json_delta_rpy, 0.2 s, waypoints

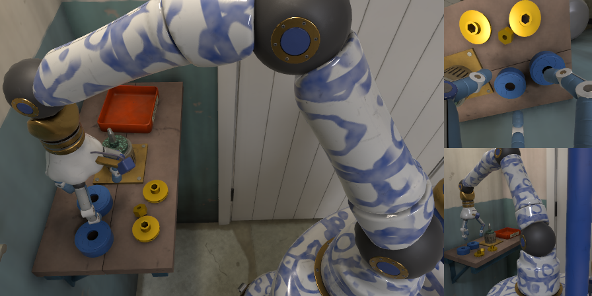R 468 -277 82, 0 0 -100, 90 44 0, 79, tips 0 -48 146, 41 24 146, -41 24 146. Base. Camera 363 114 632, -21 -59 -78, -94 33 1

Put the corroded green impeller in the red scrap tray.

{"arm": {"position": {"x": -39.5, "y": -81.5, "z": 20.0}, "rotation": {"roll": 0.0, "pitch": 0.0, "yaw": -4.5}, "index": {"index_x": 0.4, "index_y": 0.2, "index_z": 0.0}, "middle": {"middle_x": -1.1, "middle_y": 0.9, "middle_z": 0.0}}, "base": {"forward": 0.6, "left": -0.7, "turn_left": 0.0}}
